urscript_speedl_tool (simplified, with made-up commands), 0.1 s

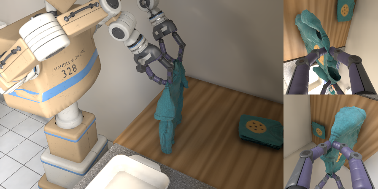R 85 502 783, 60 80 1, -77 57 28, 0, tips 0 -5 147, 0 10 148. L 137 501 928, 49 81 -32, 77 -57 -28, 0, tips 0 3 145, 0 -13 145. Base. Camera 1720, 0 58 81, 100 0 0

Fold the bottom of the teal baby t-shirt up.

right: speedl(in_tool([-0.012, -0.139, -0.068, 0.47, 0.08, -0.09]), a=5)
right: rq_move(255)
right: set_thumb([0.000, 0.000, 0.000])
right: set_index([0.000, 0.000, 0.000])
left: speedl(in_tool([-0.015, 0.154, -0.075, -0.46, -0.03, 0.04]), a=5)
left: rq_move(255)
left: set_thumb([0.000, 0.000, 0.000])
left: set_index([0.000, 0.000, 0.000])
set_base([0.000, 0.000, 0.00])
